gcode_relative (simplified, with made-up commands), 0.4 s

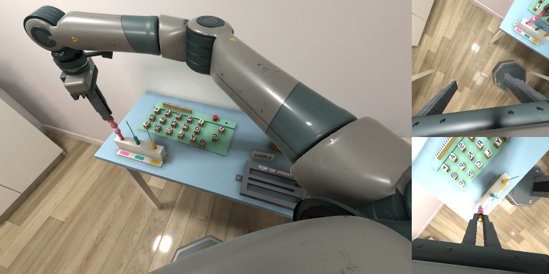R 626 148 217, 0 0 -100, -100 8 0, 14. L 424 458 389, 0 0 -100, 0 -100 0, 128. Base. Camera 126 -22 633, 56 -21 -80, -35 -94 0

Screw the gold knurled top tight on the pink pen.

T1 G91 G1 X-0.2 Y0.1 Z-1.0 A0.1 B0.1 C-33.3 S9.6
